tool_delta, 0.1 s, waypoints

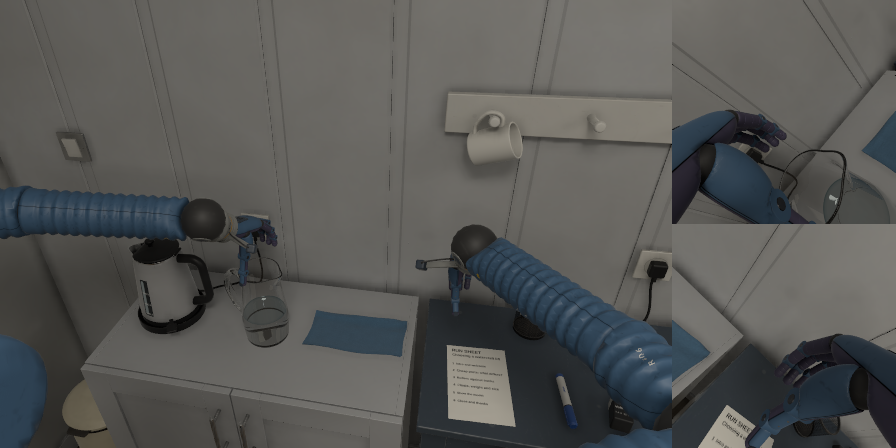R 245 761 861, 0 100 1, 20 -1 98, 70, tips 15 -1 143, 23 84 143, 6 84 142, -11 85 137. L -210 707 947, 7 98 16, -39 17 -90, 116, tips 15 27 139, 23 -111 142, 7 -111 142, -11 -112 137. Camera 949, -2 54 84, 100 3 0

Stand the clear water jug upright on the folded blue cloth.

R500500500500501500501t500499500i500500500m500500500r500499500 L499504529499499499500t500500500i500500500r500500500
